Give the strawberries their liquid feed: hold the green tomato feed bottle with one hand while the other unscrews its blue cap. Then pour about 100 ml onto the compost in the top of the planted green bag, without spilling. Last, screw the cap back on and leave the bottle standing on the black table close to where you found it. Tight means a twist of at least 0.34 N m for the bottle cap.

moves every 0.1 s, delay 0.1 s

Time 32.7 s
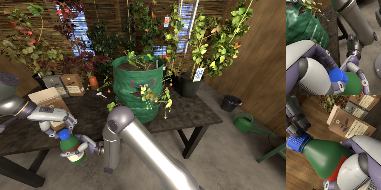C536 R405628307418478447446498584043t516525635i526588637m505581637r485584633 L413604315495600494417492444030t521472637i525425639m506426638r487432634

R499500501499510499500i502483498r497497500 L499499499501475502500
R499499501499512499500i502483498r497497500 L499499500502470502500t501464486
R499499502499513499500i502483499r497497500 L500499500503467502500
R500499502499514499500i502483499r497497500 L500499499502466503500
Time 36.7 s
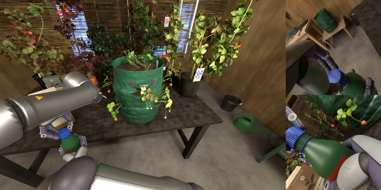C536 R405629316419483556556502583043t517525635i526589637m506581637r485584633 L413602315498599489590506543031t516472637i525426638m506425638r487432634

Ri502482498r497497500
Ri502482498r497497500 L500499499
Ri502483498r497497499 L500495500
Ri502483498r497497499 L500491500
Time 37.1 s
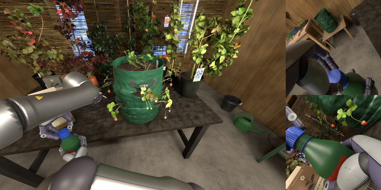C536 R405629316419483556556501583042t517525635i526588637m505581637r485584633 L413602315498599489590507543031t516472637i525426638m506425638r487432634

Ri502483498r497497499 L500486499
Ri502483498r497497500 L497482497
Ri502483498r497497500 L489484492
R501498500499500499500i502483498r497497500 L480488485
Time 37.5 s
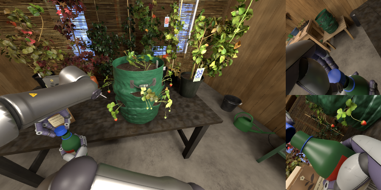C536 R405629317419483556556502583042t518525635i526588636m505581637r485583633 L411595314498599489590507542031t516472637i525426638m505424638r487432634

R504496500499501498500i502483499r497497500 L472493479
R509492500499502496500t504526494i502483499r497497500 L468495476
R517487500498503493500i502483499r497497500 L466496474
R526482500496505491500i502482498r497498499 L470496476
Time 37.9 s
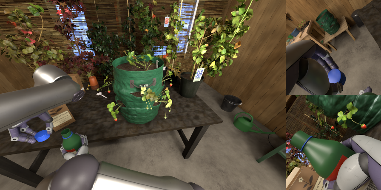C536 R410627317420489558559500581043t518525635i526589637m506581637r485583633 L398592304498599489590506542031t516472637i525426638m505424638r487432634

R534475501495508489500i502482498r497498499 L477497482
R539471502494509487500t503525494i502482498r497498499 L485498489
R541468503493510486500i502482498r497497500 L493499495
R542467503493510486500i502482499r497497500
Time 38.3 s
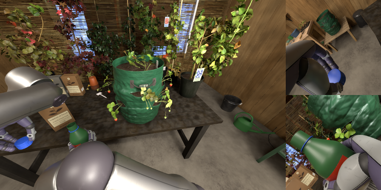C536 R426616318427508568568495573042t518525635i526588637m506581637r485584633 L391591298498599489590506542031t516472637i525426638m505424638r487432634

R541465505493510486500i502483499r497497500
R540465507494510486500i502483499r497497500
R539464510494510485500i502482498r497497499
R538464512495509485500i502482498r497497499
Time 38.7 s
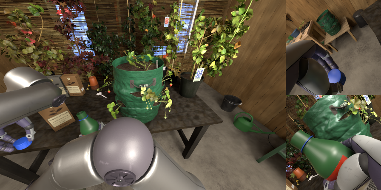C536 R442604321440525576576488564043t518525635i526589637m505581637r485584633 L391591298498599489590507542031t516472637i525426638m505424638r487432634

R537463515495509485500i502482498r497497499
R534463517496509485500i502482498r497497500
R533462520496508485500i502483499r497497500
R531463523497507485500i502483499r497497500
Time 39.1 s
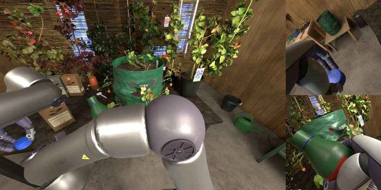C536 R460587329460544580580473554042t518525635i526588637m505581637r485583633 L391591298498599489590507542031t516472637i525426638m505424638r487432634

R529462525497507485500i502483499r497497499
R527462526497507485500t502525494i502482498r497497499
R527461529498506485500i502482498r497497500
R525461531499505485500i502482498r497497500
